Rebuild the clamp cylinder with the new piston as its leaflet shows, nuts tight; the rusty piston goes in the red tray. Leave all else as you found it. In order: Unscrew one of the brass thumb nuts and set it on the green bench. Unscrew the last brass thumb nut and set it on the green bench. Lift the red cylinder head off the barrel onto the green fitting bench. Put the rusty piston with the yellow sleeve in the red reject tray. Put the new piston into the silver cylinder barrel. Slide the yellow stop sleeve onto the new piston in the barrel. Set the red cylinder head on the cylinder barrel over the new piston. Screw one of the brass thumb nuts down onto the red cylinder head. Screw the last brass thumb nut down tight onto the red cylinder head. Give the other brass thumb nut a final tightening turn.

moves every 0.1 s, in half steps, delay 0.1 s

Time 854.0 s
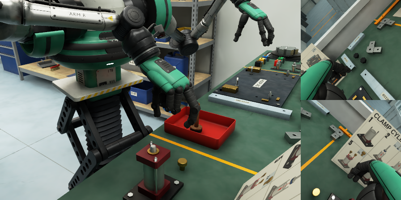C524 R514570380499600500586501449064t515507625i524586626m506587626r491539564l478539559e417506354 L590547485500600500433500574096t515512623i521394624m504394625r488393622l472396602e539559549

R516610523501496497500r500501501l501500500e549546500
R504596507499498498500
R501574502
R499542498
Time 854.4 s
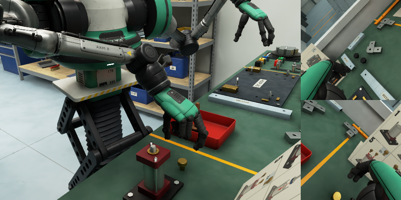C524 R519590386499600500588501453064t515507625i524586626m506587626r490540566l479539559e428514354 L590547485500600500433500574096t515512623i521394624m504394625r488393622l472396602e539560549

R497520499
hold
hold
hold
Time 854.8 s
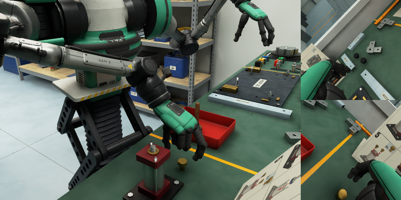C524 R519596386500600500588500453064t515507625i524586626m506587626r490540566l479539559e429518354 L590547485500600500433500574096t515512623i521394624m504394625r488393622l472396602e539560549

R501504497t500505500i500495500m500494500
R504510496t500511500i500489500m500489500
R504520496t500511500i500488500m500488500
R504526496t500510500i500489500m500489500
